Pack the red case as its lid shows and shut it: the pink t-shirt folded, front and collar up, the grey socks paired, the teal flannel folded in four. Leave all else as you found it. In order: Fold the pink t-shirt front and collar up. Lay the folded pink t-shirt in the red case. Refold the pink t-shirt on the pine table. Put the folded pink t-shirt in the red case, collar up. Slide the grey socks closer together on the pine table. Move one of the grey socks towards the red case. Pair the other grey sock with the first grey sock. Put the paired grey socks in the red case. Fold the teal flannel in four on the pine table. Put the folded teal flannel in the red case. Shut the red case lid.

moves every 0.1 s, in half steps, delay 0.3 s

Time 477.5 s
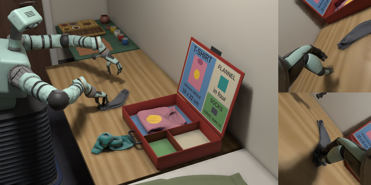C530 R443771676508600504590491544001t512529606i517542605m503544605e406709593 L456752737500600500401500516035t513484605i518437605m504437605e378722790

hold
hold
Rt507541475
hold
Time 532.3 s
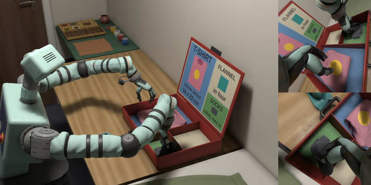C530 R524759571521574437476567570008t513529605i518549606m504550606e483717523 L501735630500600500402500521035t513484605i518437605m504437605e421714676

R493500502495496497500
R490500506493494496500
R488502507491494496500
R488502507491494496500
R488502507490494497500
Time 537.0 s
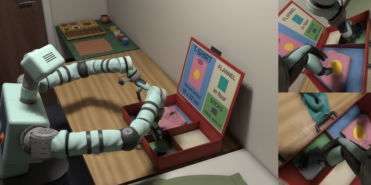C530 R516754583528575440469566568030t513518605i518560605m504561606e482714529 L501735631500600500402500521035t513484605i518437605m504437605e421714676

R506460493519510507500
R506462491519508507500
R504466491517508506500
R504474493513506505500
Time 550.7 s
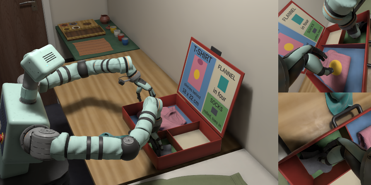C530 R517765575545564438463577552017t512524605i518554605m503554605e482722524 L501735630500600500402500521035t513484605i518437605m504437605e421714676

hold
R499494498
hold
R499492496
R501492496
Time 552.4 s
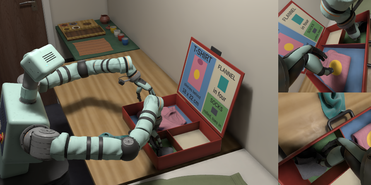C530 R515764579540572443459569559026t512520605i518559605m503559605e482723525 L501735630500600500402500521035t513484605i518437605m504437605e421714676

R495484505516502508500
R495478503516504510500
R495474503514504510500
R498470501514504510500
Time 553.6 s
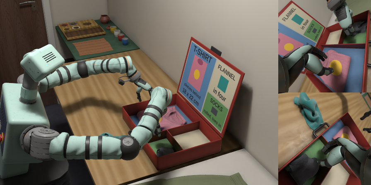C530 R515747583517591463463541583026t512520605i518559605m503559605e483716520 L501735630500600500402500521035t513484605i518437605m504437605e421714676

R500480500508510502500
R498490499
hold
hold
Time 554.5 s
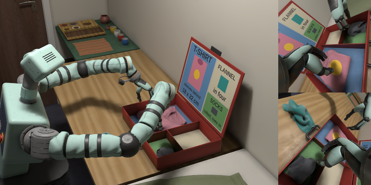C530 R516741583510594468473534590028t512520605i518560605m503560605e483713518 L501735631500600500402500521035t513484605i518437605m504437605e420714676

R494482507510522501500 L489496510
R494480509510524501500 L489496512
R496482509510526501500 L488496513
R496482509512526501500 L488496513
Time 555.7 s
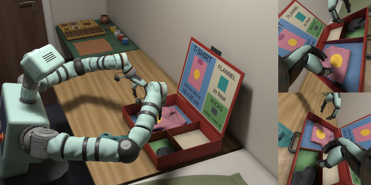C530 R514734589498599487525513596034t512517605i518563605m503563605e482713509 L495734639500600500402500522035t513484605i518437605m504437605e414714683

R496496507509522496500 L488496513
R496496507507522496500 L489494512
R497494505507522498500 L491494510
R497494503507520498500 L494496509
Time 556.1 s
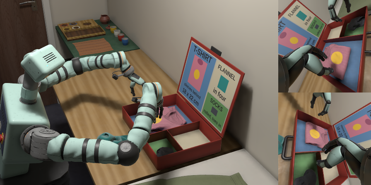C530 R513734591498600494542506591034t512517605i518563605m503563605e482714508 L493734643500600500402500521035t513484605i518437605m504437605e411714686

R497496503505516497500 L494498507
R498496501505512497500
L496496501
R496498499502502501500
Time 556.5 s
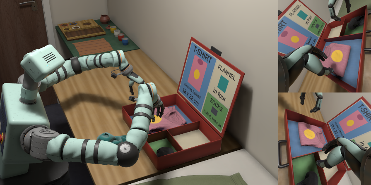C530 R513733592500600498555501583034t512517605i518563605m503563605e482714506 L492733645500600500402500522035t513484605i518437605m504437605e410714687

hold
R498496499
hold
hold
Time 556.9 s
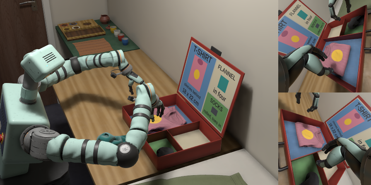C530 R513733593500600500558500582034t512517605i518563605m503563605e482714506 L491733645500600500402500521035t513484605i518437605m504437605e409714687

L499498498
L499498496
hold
L498496499
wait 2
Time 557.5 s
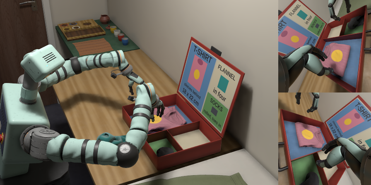C530 R513733593500600500558500582034t512517605i518563605m503563605e482714506 L492733645500600500402500521035t513484605i518437605m504437605e410714687

B496500500
B486499500
B472498500
B460497501
B450497501
B443497501
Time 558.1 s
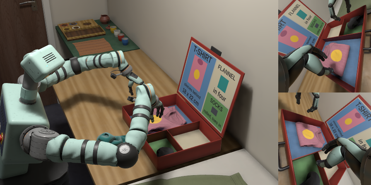C530 R510734591499600500558500582034t512517605i518563605m503563605e476714503 L489734643499600500402500521035t513484605i518437605m504437605e404714684

B442496501
B445496501
B452497500
B463498500
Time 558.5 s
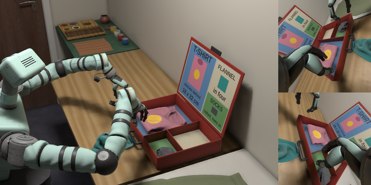C530 R488733581500600500557500582034t512517605i518563605m503563605e455714493 L466733633500600500402500521035t513484605i518437605m504437605e382714674

B475499501
hold
hold
hold
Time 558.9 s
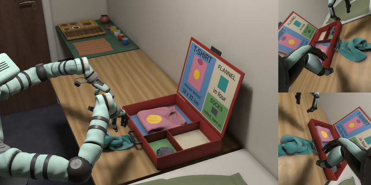C530 R471733572500600501557499582034t512517605i518563605m503563605e440714486 L449733624500600500402500521035t513484605i518437605m504437605e367714666

hold
hold
hold
hold
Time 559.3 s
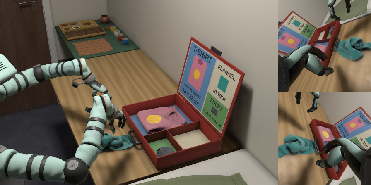C530 R471734573499600500557500582034t512517605i518563605m503563605e440714486 L449734625500600500402500521035t513484605i518437605m504437605e366714666

hold
R500498500 L500498500 B499501500
B495508500
B487520500
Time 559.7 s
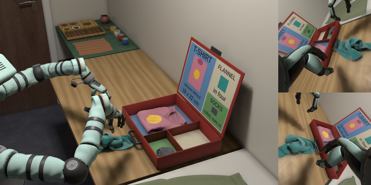C530 R470733573500600500557500582034t512517605i518563605m503563605e439714486 L448733624500600500402500521035t513484605i518437605m504437605e366714666

B480531499
B477536499
B479533500
B485522500
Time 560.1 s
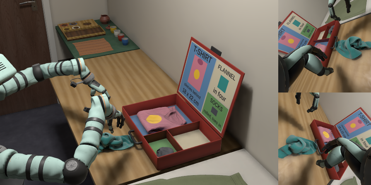C530 R466734575499600501557500582034t512517605i518563605m503563605e432714491 L444734627499600500402499521035t513484605i518437605m504437605e358714672

hold
hold
hold
hold
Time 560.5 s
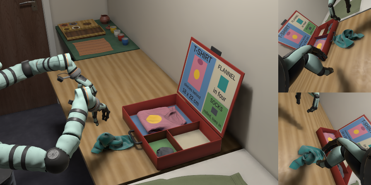C530 R451732586501600500557500582034t512517605i518563605m503563605e422714497 L429733637501600499402501521035t513484605i518437605m504437605e349714678

hold
hold
hold
hold
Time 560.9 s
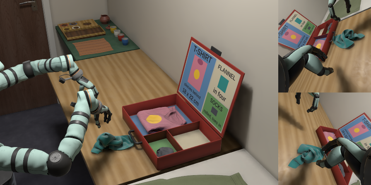C530 R453733584500600500557500582034t512517605i518563605m503563605e422714497 L432733636500600500402500521035t513484605i518437605m504437605e349714678

hold
hold
R485504494501506496500t500496500i500503500m500503500
R474514489504512493500t500491500i500509500m500509500
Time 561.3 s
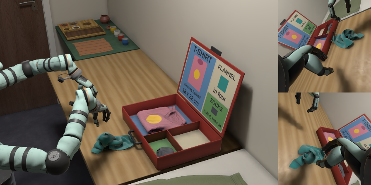C530 R453733584500600500558500582034t512517605i518563605m503563605e422714497 L431733636500600500402500521035t513484605i518437605m504437605e349714678

R463526484504516491500t500486500i500513500m500514500
R452534479504518491500t500485500i500514500m500514500
R446542476506518491500
R446548476507520489500
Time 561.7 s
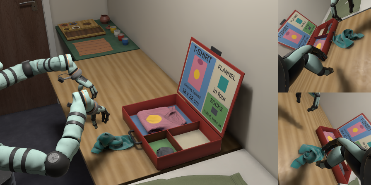C530 R449736583504600502562496578045t512511605i518569605m503569605e421715492 L431733636500600500402500521035t513484605i518437605m504437605e349714678

R456548480505520489500
R464542487504520491500m500501500
R475540493504516493500
R484538498503512495500
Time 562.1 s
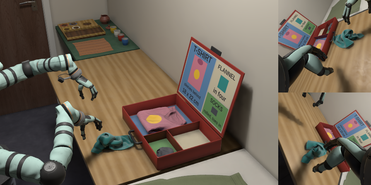C530 R439746578513599506573487567069t512498605i518580605m503580605e418720485 L431733636500600500402500521035t513484605i518437605m504437605e349714678

R487538501505510497500
R487538503505508495500
R487536503503508495500
R489532503503510495500
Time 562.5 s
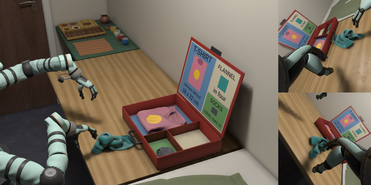C530 R434755576519598508579480558070t512498605i518580605m503581605e418727486 L431733636500600500402500521035t513484605i518437605m504437605e349714678

R491524504503508497500
R495514503503506497500
hold
hold
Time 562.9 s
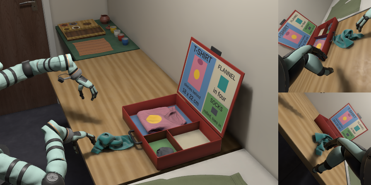C530 R432764577523597510582476552070t512498605i518580605m503581605e416734488 L431733636500600500402500521035t513484605i518437605m504437605e349714678

hold
R498508499
R498518499
R498524501
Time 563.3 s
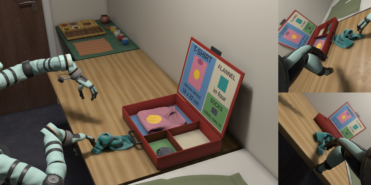C530 R432765578524597510583474550070t512498605i518580605m503581605e416735488 L431733636500600500402500521035t513484605i518437605m504437605e349714678

R496526501
R496522499501500498500
R498516499
R496510499501500498500
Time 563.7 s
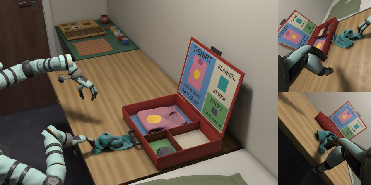C530 R432770578524597510583474550070t512498605i518580605m503581605e415738488 L431733636500600500402500521035t513484605i518437605m504437605e349714678

R496506499501500496500
R491504496504500493500
R485504494504500491500
R483504494505500489500i499500500
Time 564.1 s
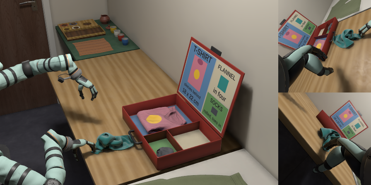C530 R432774578525596510582473550070t512498605i518581605m503581605e414741488 L431733636500600500402500521035t513484605i518437605m504437605e349714678

R483504494505500489500i499499500
R491502496502502492500
Rm500499500
R498498499500500500500m501498500
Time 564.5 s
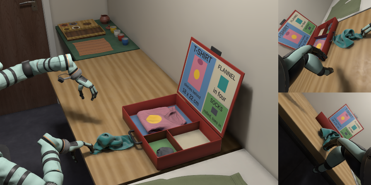C530 R429775577532594514580465549071t512498605i518582605m503582605e412744486 L431733636500600500402500521035t513484605i518437605m504437605e349714678

Ri500498501
hold
R498496499
R500486500m500499500
R504476501e509482504
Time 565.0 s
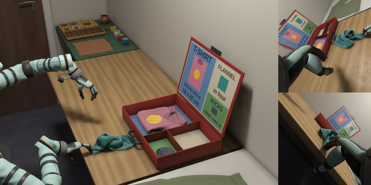C530 R429775577535593514579463548071t512498605i517581605m504581605e411745486 L431733636500600500402500521035t513484605i518437605m504437605e349714678

R511478505
R515490506i500501500m499501500
R510502503
R504510499
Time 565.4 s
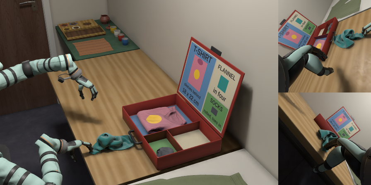C530 R430772577535593514580463548069t512498605i517580606m504580605e413742486 L431733636500600500402500521035t513484605i518437605m504437605e349714678

R500512500
R498510499
R498504499
R498500499
